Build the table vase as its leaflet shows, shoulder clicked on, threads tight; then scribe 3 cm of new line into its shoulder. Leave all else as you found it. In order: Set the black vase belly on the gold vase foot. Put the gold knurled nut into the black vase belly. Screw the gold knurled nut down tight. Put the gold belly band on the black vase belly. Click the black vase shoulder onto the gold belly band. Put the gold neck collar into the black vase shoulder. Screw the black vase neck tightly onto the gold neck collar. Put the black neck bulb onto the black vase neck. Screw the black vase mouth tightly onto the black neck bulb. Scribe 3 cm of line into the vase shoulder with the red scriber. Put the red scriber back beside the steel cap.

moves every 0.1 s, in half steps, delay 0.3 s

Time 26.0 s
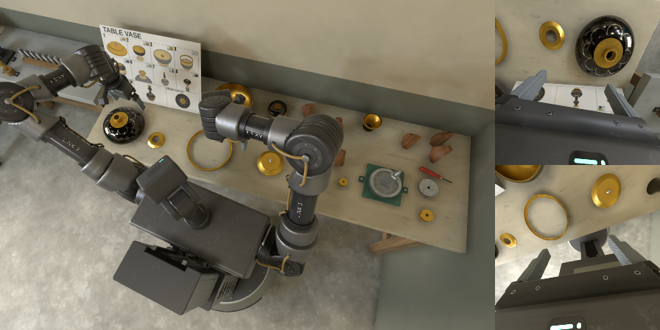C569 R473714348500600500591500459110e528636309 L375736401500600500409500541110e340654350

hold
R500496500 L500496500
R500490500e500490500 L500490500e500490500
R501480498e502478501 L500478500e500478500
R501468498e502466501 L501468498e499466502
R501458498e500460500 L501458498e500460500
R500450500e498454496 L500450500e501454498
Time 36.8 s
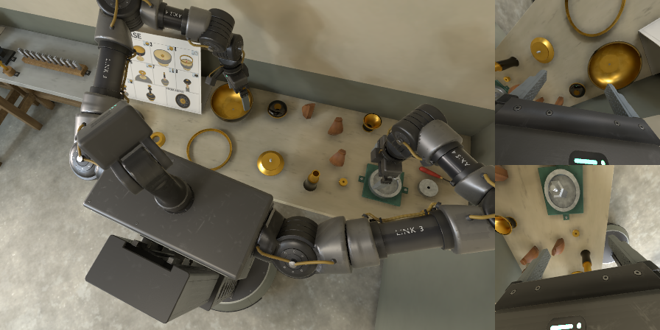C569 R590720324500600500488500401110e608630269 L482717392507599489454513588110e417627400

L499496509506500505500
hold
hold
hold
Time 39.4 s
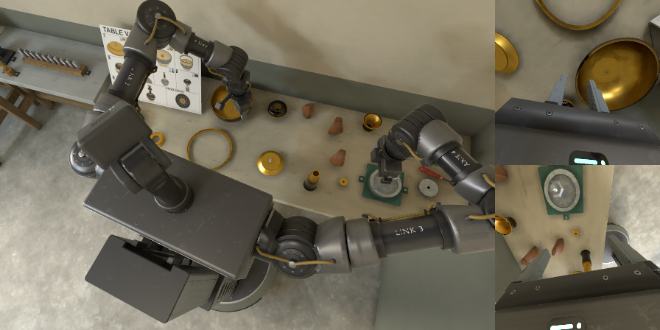C569 R590720324500600500488500401110e608630269 L481751396500600500453500588038e431646402

L500524500
L500512500e507504498
L500504500
hold
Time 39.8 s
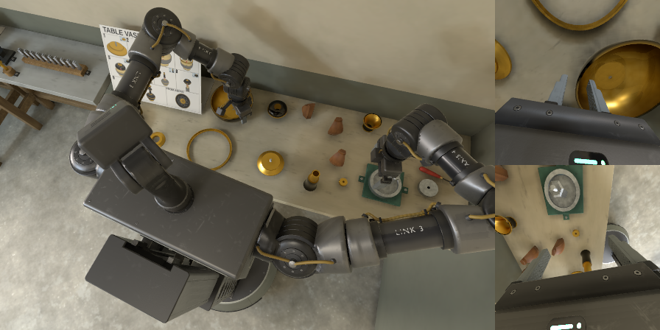C569 R590720324500600500488500401110e608630269 L481760396500600500453500588038e433653402

hold
L500500500500500500463
hold
hold
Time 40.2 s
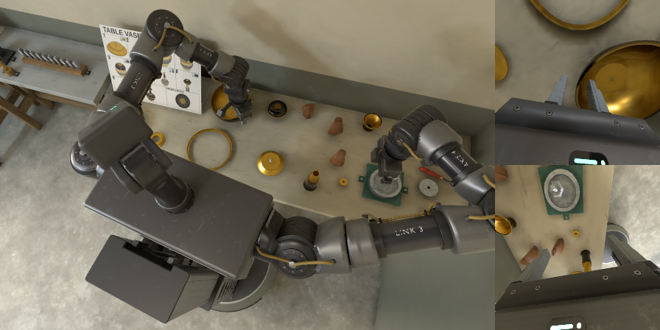C569 R590720324500600500488500401110e608631269 L481761396500600500453500588038e433653402

hold
hold
hold
hold
hold
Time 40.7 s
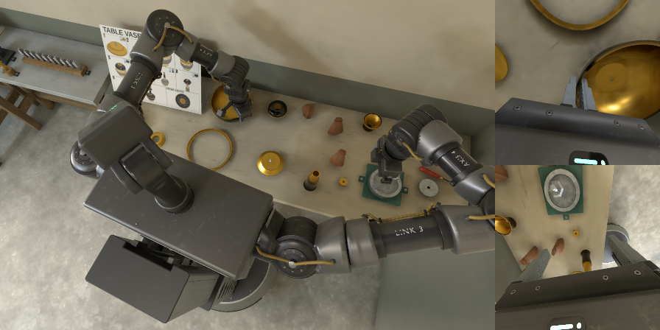C569 R590720324500600500488500401110e608631269 L481761396500600500453500588005e433653402

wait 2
L498496499
L498490499
L500472500
L500452500
L500434500502502501500
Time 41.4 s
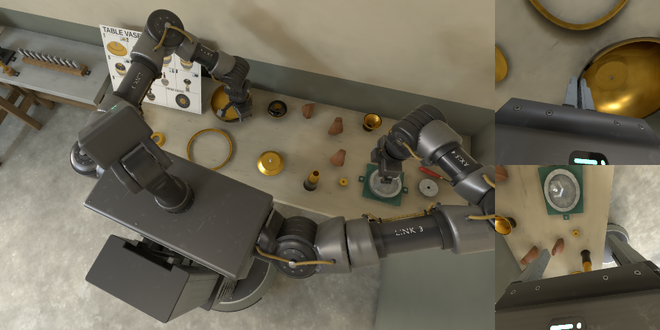C569 R590720324500600500488500401110e608631269 L481761396500600500454500589004e434653402

L500422500
L505424494502510501500e499438487
L511436485502520501500
L524458470502538501500
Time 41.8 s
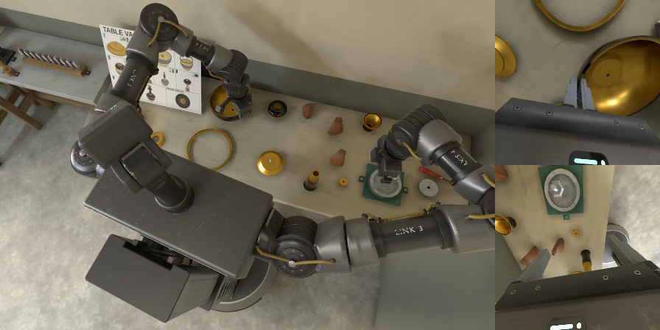C569 R590720324500600500488500401110e608631269 L481751396501600499454501589005e430644402

L536478457502554501500
L546494447502566501500
L551502441503574502500e568488465
L552506439503578502500e571488460
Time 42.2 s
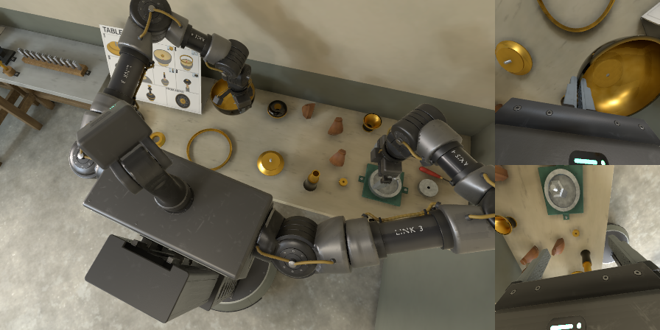C569 R590720324500600500488500401110e608630269 L484740393500600499467501594005e432637400

L552506439503578500500e568490458
L551504441503576500500e563492457
L550504442503574500500e562496456
L543504447503566500500
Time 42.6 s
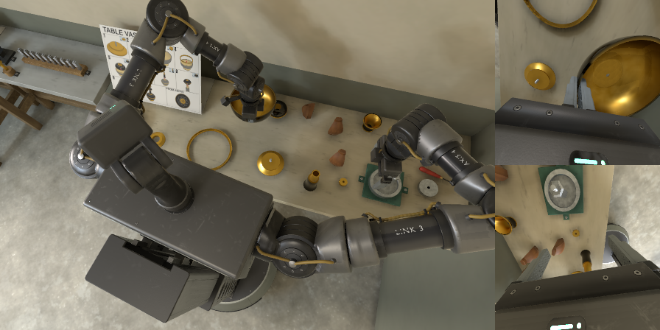C569 R590720324500600500488500401110e608630269 L494741381500600500518500598005e445635393

L536504457503554500500e534510478
L522502474501534498500
L509500487501518498500
L504498498
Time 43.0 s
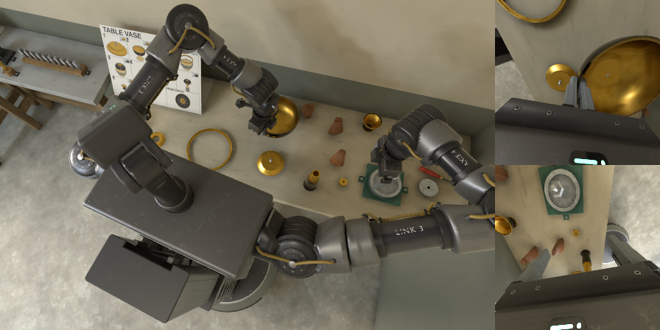C569 R590720324500600500488500401110e608630269 L504742369499600500565500576005e457635385

hold
L500496500502500497500
hold
hold
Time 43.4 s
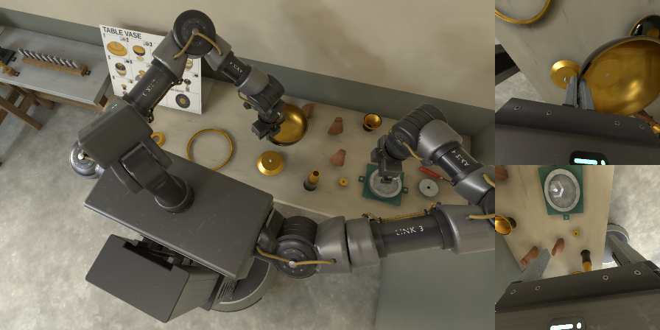C569 R590720324500600500488500401110e608630269 L507743365500600500577500563005e460636383

hold
hold
L496498492
L491498481502500497500
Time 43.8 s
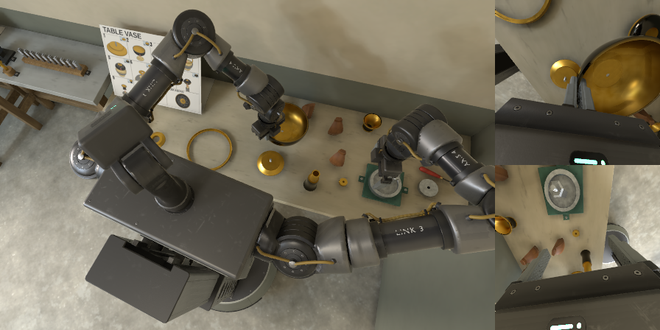C569 R590720324500600500488500401110e608630269 L507743365500600501577499563005e460636383

L481500459505500494500
L472500437506500492500
L465500422504500491500
L465500420504500491500e519496481
L465502420504502491500e527496473
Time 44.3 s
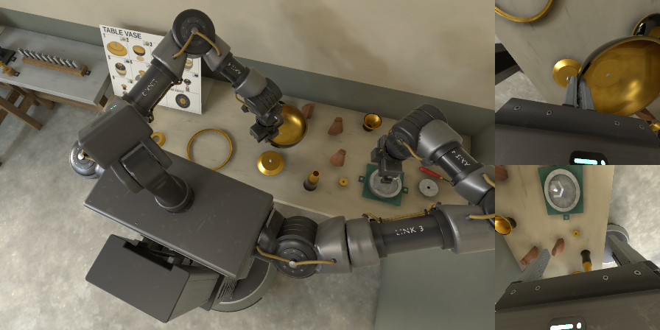C569 R590720324500600500488500401110e608630269 L505743361502600502577497563005e460636383

L465504425505502494500e530512475
L474510444504500495500e525528486
L483516465e519536494
L493520485502500497500e512534501
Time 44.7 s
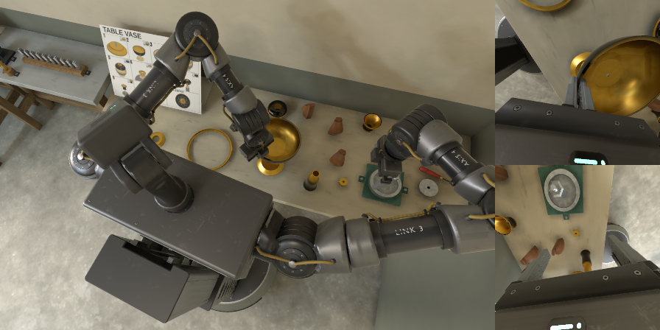C569 R590720324500600500488500401110e608630269 L498743345508600505577490563005e463636379

L496522495e506536505
L500520500e502534507
L500516500e501528506
L500514500
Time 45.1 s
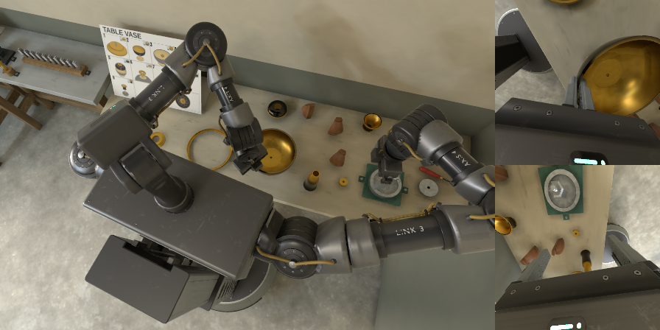C569 R590720324500600500488500401110e608630269 L494747337510599507577488563005e468642378

L500512500
L500512500
L500514500
L500514500
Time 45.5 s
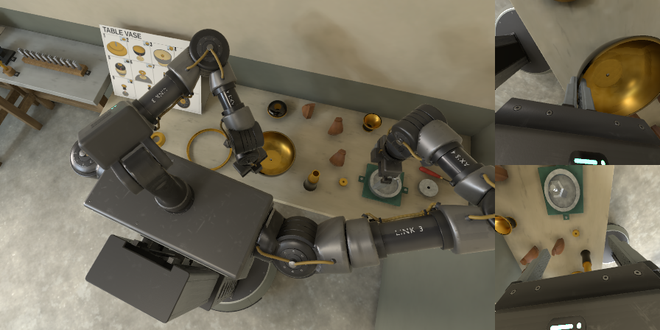C569 R590720324500600500488500401110e608631269 L494751337510599507577488563005e468649379

L500514500e498528506
L500510500e496532509
L500504500e497526508
hold
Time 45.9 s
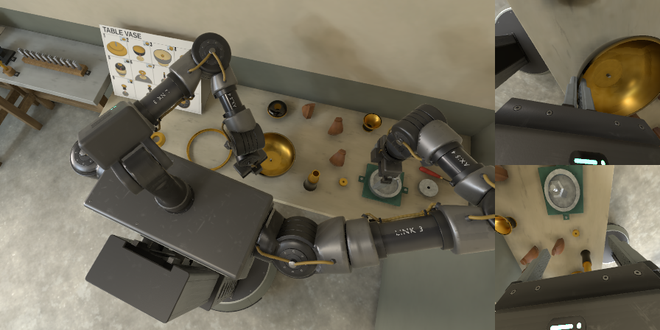C569 R590720324500600500488500401110e608631269 L494754337510599507577488563005e468652379

hold
hold
hold
L500502500500500500526
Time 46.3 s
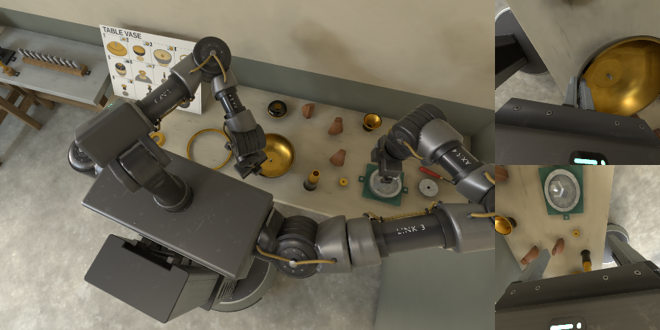C569 R590719324500600500488500401110e608629270 L494755337510599507577488563005e468657381

hold
hold
hold
hold
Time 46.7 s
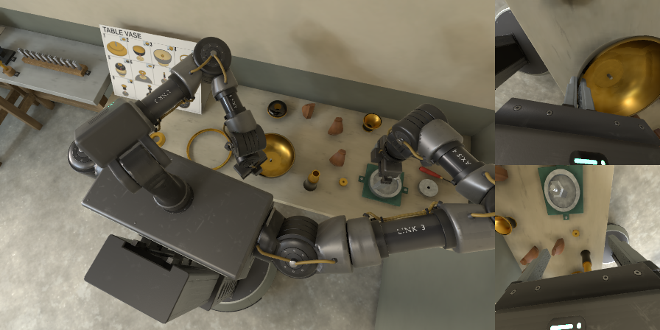C569 R590720324500600500488500401110e608630270 L494756337510599507577488563005e468657381

hold
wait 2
R499504502500502500500 L500494500
R496512502500506500460 L499488502
R492528504500516500460 L498472503
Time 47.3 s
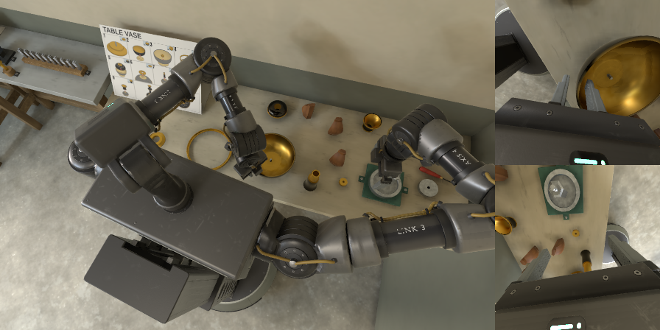C569 R590720324500600500488500401110e608630270 L494756337510599507577487563031e468657381

R488548506500526500460e506530522 L495458506500498500500
R481570509500538500460e510548530 L486450522499492502500
R477584511500548500464e509566541 L476454540498486503500
R475592514500554500500e508570543 L460464562495480504500
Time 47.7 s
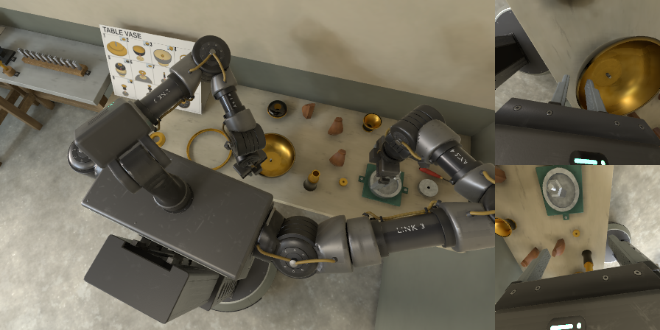C569 R589724325500600500480500402099e609633272 L494752337510599508576487563031e467653381

R474596516500554500500e506574539 L444478580495474504500
R474596516500554500500e503578537 L434486591495468504500
R473592513501552498500e498568540 L428488591496466505500
R480576510501546498500 L426488587495466506500
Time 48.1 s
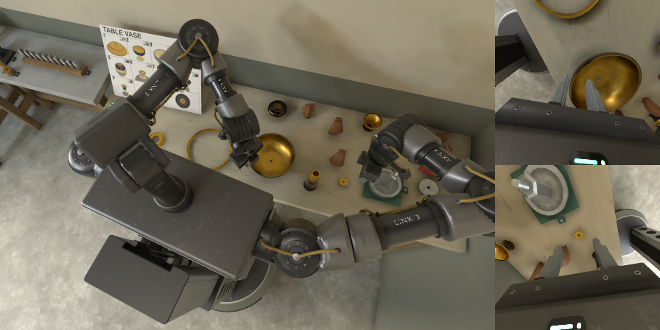C569 R585739326500600500453500412056e611643279 L489744345508599507571489570031e459646387

R485560507503536500500 L423488585494466505500
R489538505502522501500 L421488581495466504500
R493518502500510500500 L415488579495464504500e376486528
R496506502 L411488574496464502500e375484518
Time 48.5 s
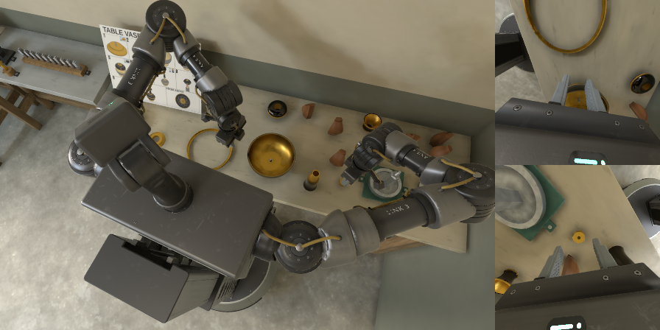C569 R580758329500600499424500435056e610656288 L475741363504600505553494585031e437644400

L411488571496466502500
R500498500 L409486567499466502500
L406488565499466502500
L402488560500466500500
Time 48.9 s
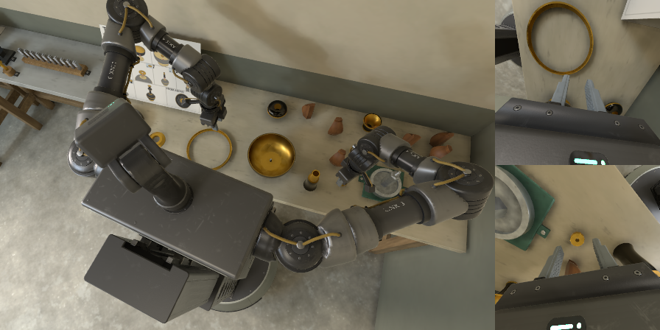C569 R579763330500600499418500443056e610660290 L458739379501600501530499595031e411641406

L400488556500466500500
L398488552500466500500e388496470
L397488549502466501500
L397488543502466501500
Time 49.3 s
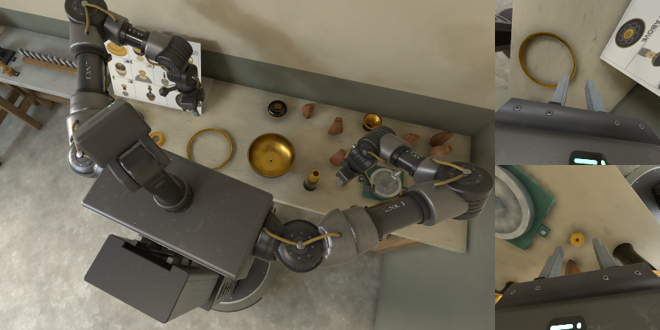C569 R579763330500600499418500443056e610660290 L439736393501600500506500600031e385641405

L397490539499468502500
L408490532499472502500
L425492525502478501500
L451496516502486501500
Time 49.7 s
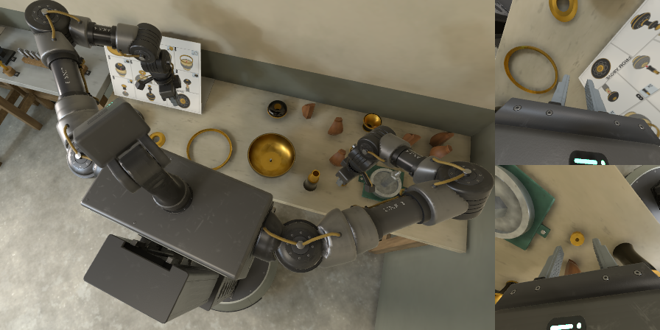C569 R579763330500600499418500443056e609660290 L418734403501600500482500598031e361641398

L474498508500492500500
hold
hold
hold
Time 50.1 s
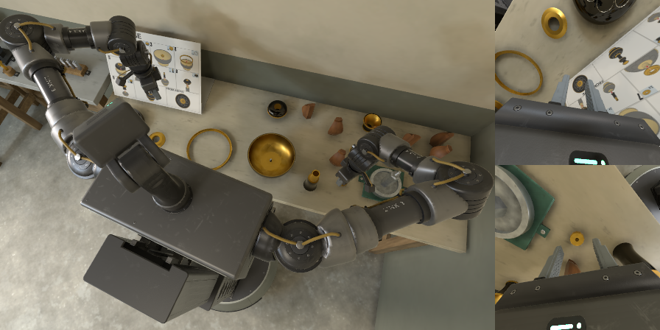C569 R579763330500600499418500443056e610660290 L401732409501600500465500594031e346644390

R500506500 Le501506498
R500512500502502501500
R501526498
R501538498 L500496500
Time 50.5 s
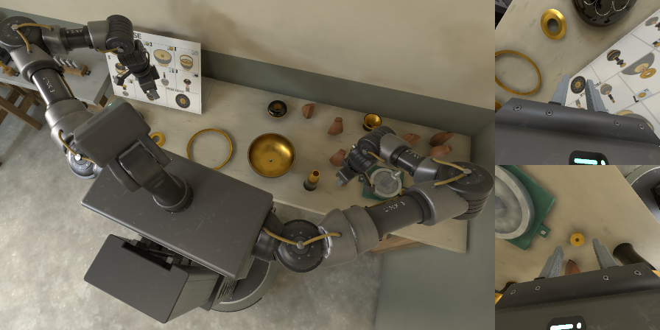C569 R579763330500600499418500443056e610660290 L401732409501600500465500594031e346644390

R500546497
R500538500501500498500
R499522502
R500512500
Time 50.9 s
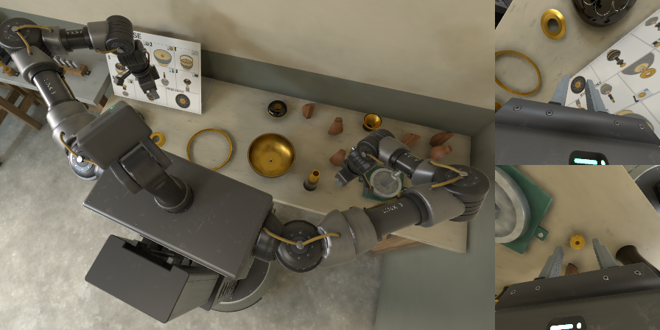C569 R579768330499600500417500444056e610664290 L401732409501600500465500594031e346645389

hold
hold
hold
R500500500500500500460
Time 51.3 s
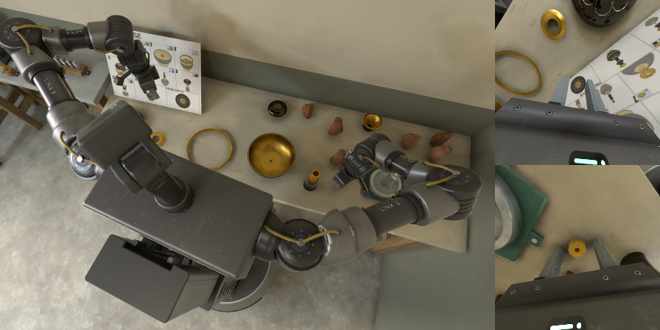C569 R579774330500600500417500444056e609668291 L400732409501600500465500594031e346645389

R500500500500500500460
R500500500500500500460
R500500500500500500462
hold
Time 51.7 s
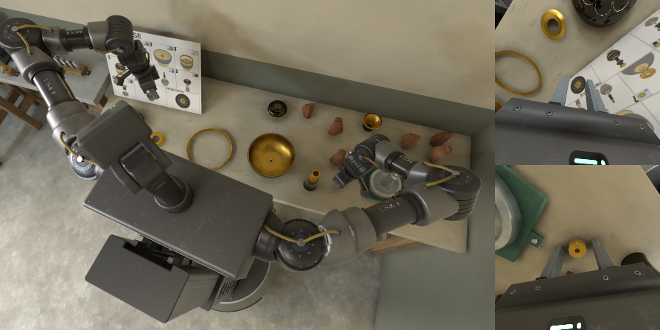C569 R579774330500600501417500444045e609668291 L401732409501600500465500594031e346645389

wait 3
R500494500
R500486500
R500466500
R500444500
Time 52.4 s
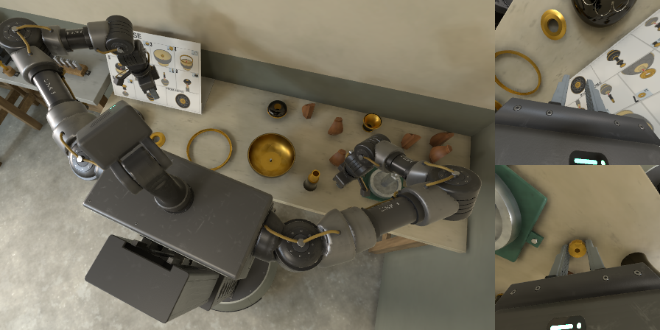C569 R579773330500600500417500444031e609668291 L401732409501600500465500594031e346645389

R498418499
R498402499e503438482
R501392498e501428481
R500390500
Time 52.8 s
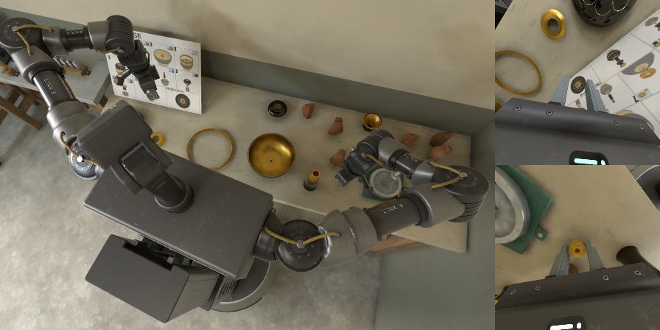C569 R579765330500600501417501444031e610664289 L401732409501600500465500594031e346645389

R500398500
R500420497
R500446500
R500472500
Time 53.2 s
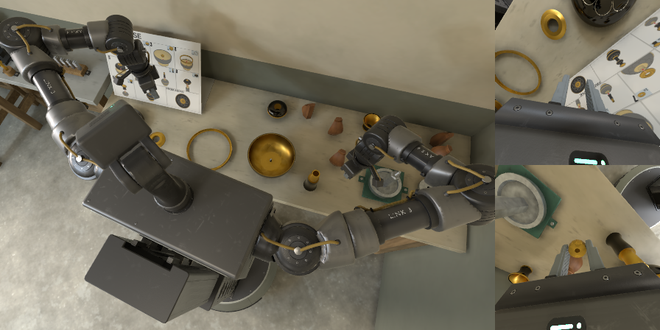C569 R579743330500600501417501444031e610650285 L401732409501600500465500594031e346644390

R500490500
hold
hold
B499500501
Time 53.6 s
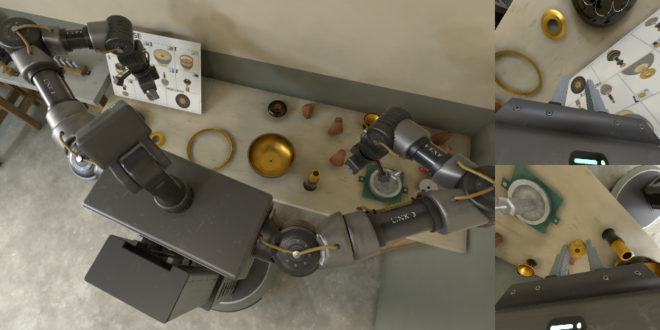C569 R579733330500600501417501444031e610644282 L401732409501600500465500594031e346645390

B495500509
R500498500 B488500524
R497498500 L497500498 B479499541
L492498494 B471499556
R494494498 L492498494 B465498566
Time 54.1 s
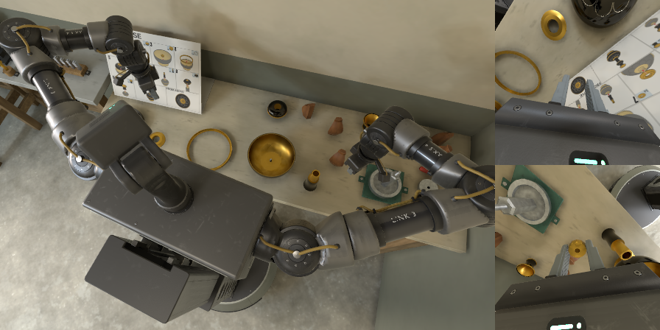C569 R578734330500600500418500443031e610644282 L400732408500600500464500593031e345645388

B463498571
R500498500 L500500497502498501500 B462497572
B465498566
R502502501 L502500501 B469498557
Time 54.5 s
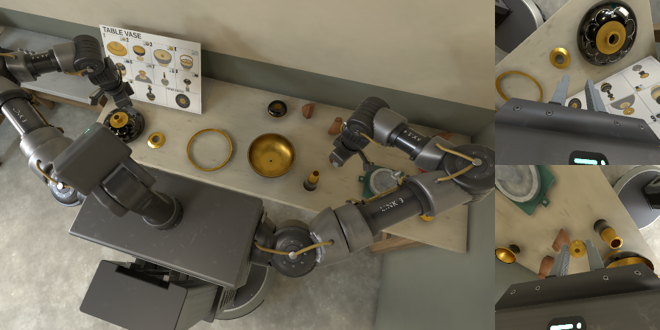C569 R562733339500600501429500430031e599644300 L372732384501600500448500586031e319645350

B476499543
B484499529
R504502501 L504500505
L507500508
